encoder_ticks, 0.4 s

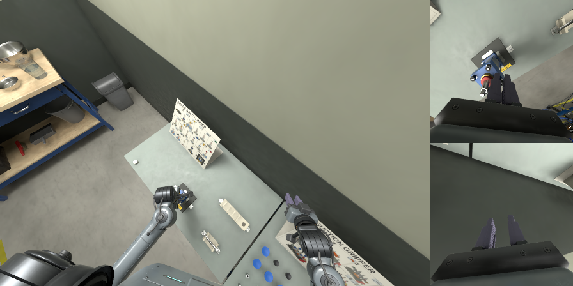R joints -38 12 11 136 -20 -51 26, 363 -300 314, 71 0 -71, 0 100 -1, 30. L joints -31 10 -19 121 45 -89 80, 228 223 171, -1 0 -100, -97 -23 1, 9. Torso joints 700. Base. Head 15 64. Camera 220 16 992, 42 11 -90, 26 -97 0
1610,2185,2179,3597,1815,1468,2349,30,1699,2163,1835,3426,2556,1038,2958,9,700,0,0,2048,2219,2776

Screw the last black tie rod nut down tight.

1611,2185,2178,3597,1815,1468,2349,30,1665,2143,1880,3440,2407,1052,2702,6,700,0,0,2048,2220,2776
